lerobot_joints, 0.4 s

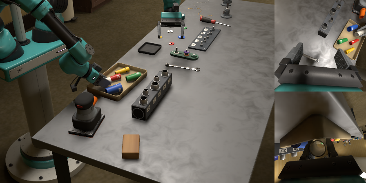R joints -5 49 100 63 22 60, 632 -57 38, 31 65 -70, -90 43 0, 33. L joints 5 43 72 30 46 96, 773 257 184, 39 -60 -69, -84 -54 0, 94. Camera 1610 -1049 872, -52 66 -54, 79 61 -2
{"right_j1.pos": -5.0, "right_j2.pos": 48.6, "right_j3.pos": 99.7, "right_j4.pos": 62.7, "right_j5.pos": 22.4, "right_j6.pos": 60.1, "right_grip.pos": 35, "left_j1.pos": 4.6, "left_j2.pos": 43.5, "left_j3.pos": 72.3, "left_j4.pos": 30.3, "left_j5.pos": 45.5, "left_j6.pos": 96.1, "left_grip.pos": 100}

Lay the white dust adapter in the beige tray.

{"right_j1.pos": -4.7, "right_j2.pos": 49.1, "right_j3.pos": 99.5, "right_j4.pos": 63.6, "right_j5.pos": 22.7, "right_j6.pos": 58.9, "right_grip.pos": 46, "left_j1.pos": 4.2, "left_j2.pos": 41.8, "left_j3.pos": 73.4, "left_j4.pos": 27.5, "left_j5.pos": 45.4, "left_j6.pos": 99.2, "left_grip.pos": 100}
